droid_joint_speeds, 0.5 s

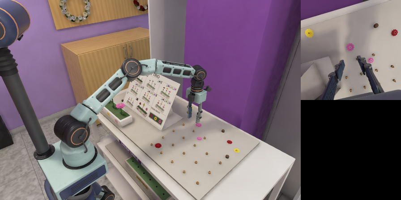R joints -8 61 -44 58 39 75 -27, 663 -133 94, -1 0 -100, -4 -100 0, 50. Torso joints 373. Base. Camera -136 -698 819, 55 65 -53, 75 -66 -4

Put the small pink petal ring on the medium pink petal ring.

[0.22, 0.32, 0.07, -0.60, 0.03, 0.16, 0.17, 0.64, 0.000, 0.000, 0.000, 0.000]
